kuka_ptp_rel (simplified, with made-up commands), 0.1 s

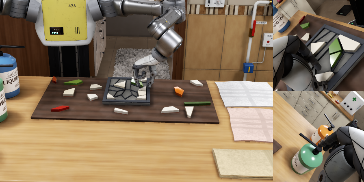R joints 90 69 -45 94 -100 96 -137, 614 -238 321, 0 0 -100, 100 0 0, 104, tips 9 -10 133, 25 112 135, 7 113 135, -11 113 131. L joints 78 66 -70 78 132 -89 -88, 636 327 54, 0 0 -100, 44 90 0, 16, tips 15 -28 134, 16 -72 136, 7 -48 73, -11 -45 65. Torso joints 617. Base. Camera 2103 89 733, -89 13 -43, 13 99 1

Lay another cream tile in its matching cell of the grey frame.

L: GRIP(16.1)
L: SET_ring({ring_x 0.0, ring_y 0.5, ring_z 1.2})
